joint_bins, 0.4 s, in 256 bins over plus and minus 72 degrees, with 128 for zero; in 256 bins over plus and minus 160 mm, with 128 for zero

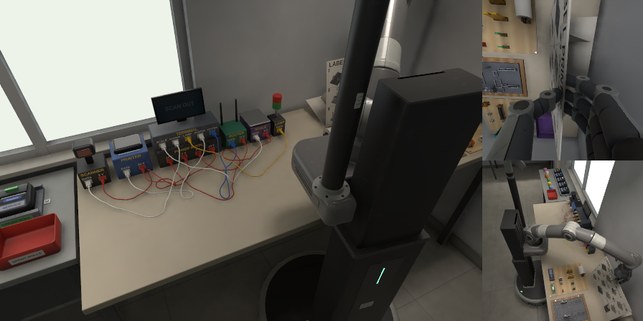R joints 34 49 6 52 -33 94 -67, 666 -372 295, 0 0 -100, 99 16 0, 0, tips 0 -12 175, 30 9 177, 0 9 178, -30 9 177. Torso joints 797. Base. Camera -541 494 816, 76 -18 -63, -25 -97 -2

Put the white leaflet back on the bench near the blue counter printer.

134 114 131 137 124 135 121 0 128 128 128 128 128 128 128 128 128 128 128 128 128 128 128 128
